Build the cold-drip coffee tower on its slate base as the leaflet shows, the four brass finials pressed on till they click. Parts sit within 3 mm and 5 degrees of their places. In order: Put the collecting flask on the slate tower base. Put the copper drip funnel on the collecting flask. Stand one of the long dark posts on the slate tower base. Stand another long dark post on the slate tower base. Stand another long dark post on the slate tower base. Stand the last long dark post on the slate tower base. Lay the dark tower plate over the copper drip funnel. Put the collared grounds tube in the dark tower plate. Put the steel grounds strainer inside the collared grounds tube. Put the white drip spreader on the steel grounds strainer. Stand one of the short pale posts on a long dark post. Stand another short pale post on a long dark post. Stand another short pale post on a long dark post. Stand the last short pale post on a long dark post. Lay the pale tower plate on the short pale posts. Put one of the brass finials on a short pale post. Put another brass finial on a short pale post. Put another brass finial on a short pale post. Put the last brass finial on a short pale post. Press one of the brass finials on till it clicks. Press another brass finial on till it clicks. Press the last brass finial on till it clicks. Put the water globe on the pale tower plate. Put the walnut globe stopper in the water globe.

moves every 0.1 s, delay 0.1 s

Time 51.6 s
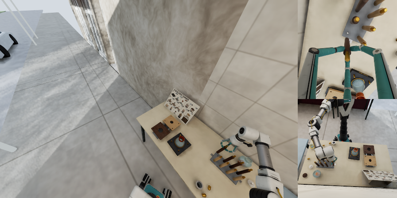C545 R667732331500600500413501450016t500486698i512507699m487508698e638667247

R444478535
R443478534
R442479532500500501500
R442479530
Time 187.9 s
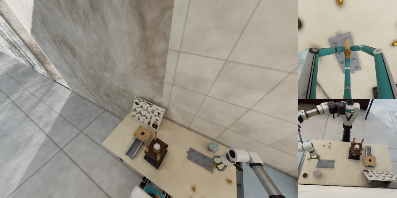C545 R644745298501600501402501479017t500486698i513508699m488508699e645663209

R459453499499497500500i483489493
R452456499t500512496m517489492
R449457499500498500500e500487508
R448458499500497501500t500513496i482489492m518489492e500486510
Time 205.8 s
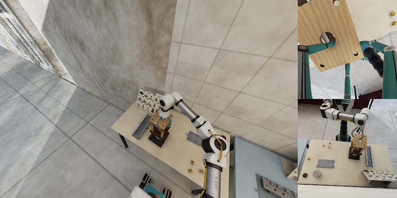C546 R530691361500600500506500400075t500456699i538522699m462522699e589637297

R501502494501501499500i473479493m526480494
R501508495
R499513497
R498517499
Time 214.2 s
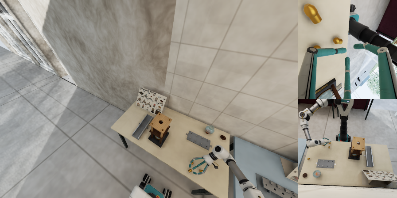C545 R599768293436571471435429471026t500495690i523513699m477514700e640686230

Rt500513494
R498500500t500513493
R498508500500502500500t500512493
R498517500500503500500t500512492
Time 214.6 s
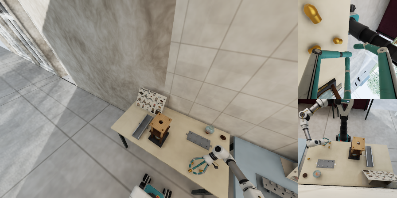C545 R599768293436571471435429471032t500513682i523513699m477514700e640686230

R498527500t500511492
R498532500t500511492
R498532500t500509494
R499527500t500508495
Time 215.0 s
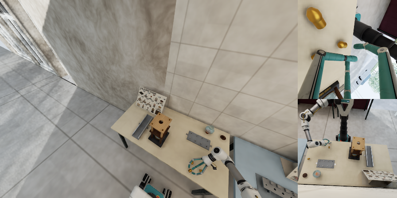C545 R599778294435570472435429473042t500528671i523513699m477514700e638691232

R499517499t500508496
Rt500507496
Rt500507495
Rt500507495
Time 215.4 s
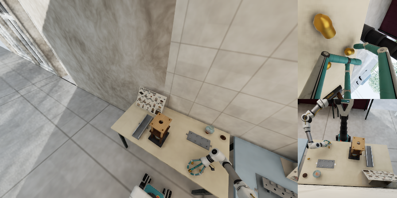C545 R599784293435571473435429473048t500538666i523513699m477514700e636693233

Rt500507495
Rt500507495i493496500m508495500
Rt500507495i491495499m509495499
Rt500507495i491495499m510494499
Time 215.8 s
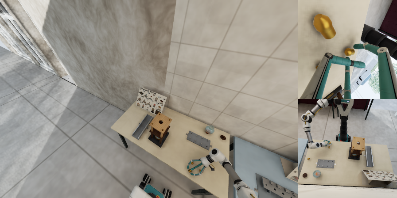C545 R599784293435571473435429473048t500547659i520511700m481511700e637693233

Rt500505496i491495498m510494498
R499499500i491494499m510494498
Ri491495498m510495497
hold
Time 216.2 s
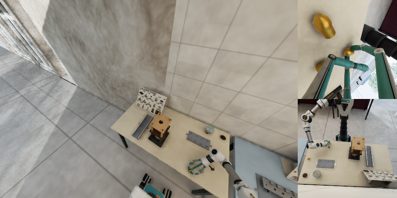C545 R599784294435571473435429473044t500553654i515507700m486507700e637693233

Ri492498498m510498497
hold
hold
R499485499502499499500
R498470499504498497500
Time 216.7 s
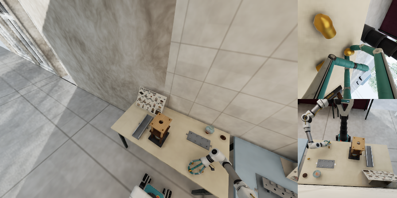C545 R599783293435571473435429472044t500553654i515507700m486506699e637693232

R498450499507496495500
R497437499509494493500
R496430499511492491500e514462477
R496427499511491491500e512462478
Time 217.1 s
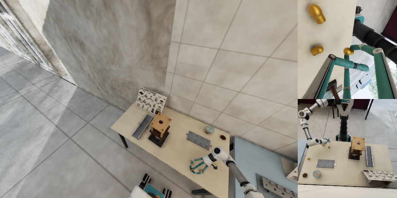C545 R599765294443578477431438461043t500553654i515507700m486505699e642682225

R495427501512491491500e509465483
R493428504512491491500e507467485
R487430511512491490500e504472496
R481433518513490489500e503475504
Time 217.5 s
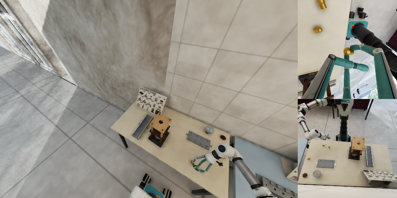C545 R598741296455588484430454446043t500553654i515507700m486505699e644670220

R476439527514490489500e500478518
R472445534514490489500e499477525
R468450540514490489500e496479535
R465455543514490489500e493481542
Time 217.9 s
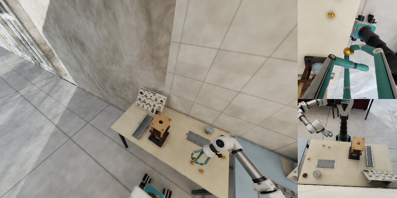C545 R590722307468595495432474431043t500553654i515507700m486505699e644661229

R463461546513491490500e490480545
R462465548513491490500e487479547
R461468549513491490500
R460472550513491490500
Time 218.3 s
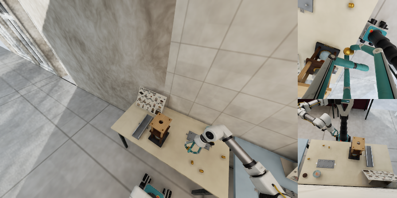C545 R579710324480598507439493421043t500553654i515507700m487505699e639654246

R460474551513492490500
R460476552513492491500
R460478552513492491500
R460478552513492491500
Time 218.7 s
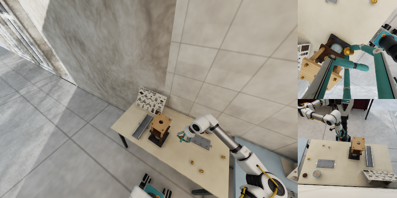C545 R566702343490598520447512416043t500553654i515507700m487505699e630647263

R460479552513492490500
R459479552513492490500
R459480552513492490500
R460480552513492491500
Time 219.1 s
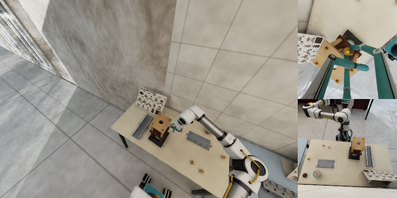C545 R553695362499594533458530414043t500553654i515507700m487505699e618640278

R460480552513492491500
R460480552513492491500
R460482552513491490500
R460486551514491490500
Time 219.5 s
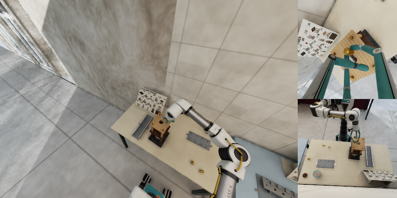C545 R541689381505588547471546416043t500553654i515507700m487506699e603635289

R463498547515490489500
R468512540515490489500
R479524526512492491500e484508511
R490529512508495494500
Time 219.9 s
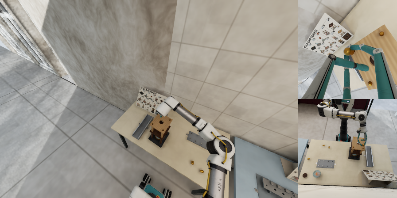C546 R530691396509579561487561422043t500553654i515507700m487506699e592635295

R497522502505498497500
hold
hold
R498499499
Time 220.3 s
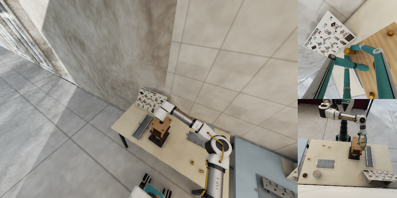C546 R530696397510576564490565425043t500553654i515507700m487506699e593637295

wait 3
R498499499
hold
hold
R497499499500500498500
R495500499500500495500
R494501498500500494500
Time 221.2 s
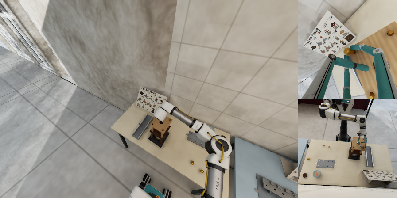C545 R530697397511576564490565425043t500553654i515507700m487506699e591637296

R495503498
R498505499
R499506499
R499506499
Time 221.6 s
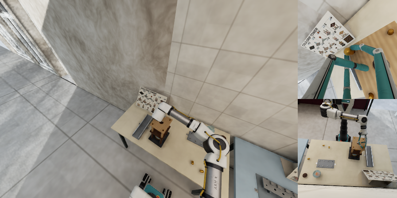C545 R529698397514575564493565425043t500553654i515507700m487506699e590637297

R498506499
R498505499
hold
hold
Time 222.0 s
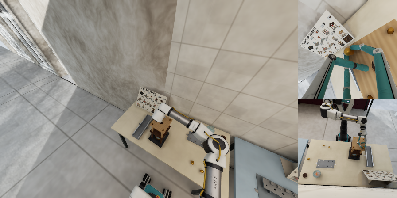C545 R529701397514575564493565425043t500553654i515507700m487506699e590638297

hold
Ri508504500m493504500
Ri507504500m494504499
Ri506504499m495503498
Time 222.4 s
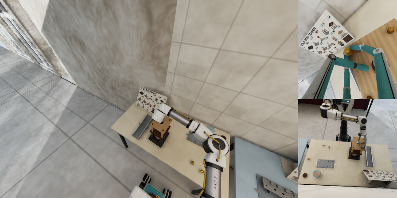C546 R529701397514575564493565425047t500553654i518509700m484507699e590638297

Ri505504500m492505500
Ri502503500m495504501
hold
Rm500501501
